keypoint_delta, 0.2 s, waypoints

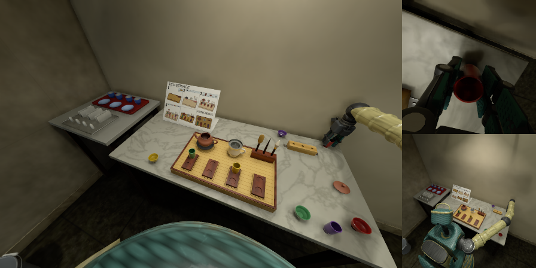R 820 612 602, 0 100 0, 95 0 -31, 33. Base. Camera 654, 0 67 74, 100 0 0

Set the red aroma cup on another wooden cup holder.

R500497500508500497491500503 B500500500
